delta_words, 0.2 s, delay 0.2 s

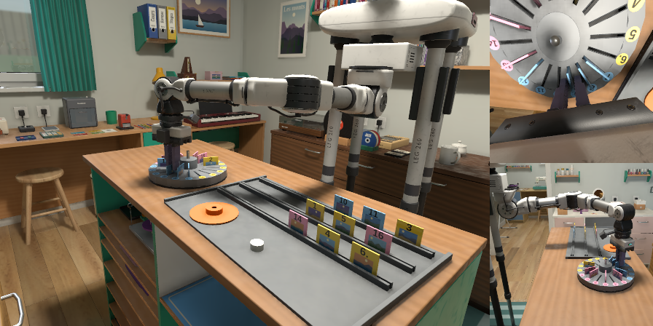R -209 281 892, -1 100 0, 87 0 -49, 14. Base. Camera 336, 1 29 96, 100 -2 0

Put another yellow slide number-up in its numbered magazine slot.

R up 11 B500500500
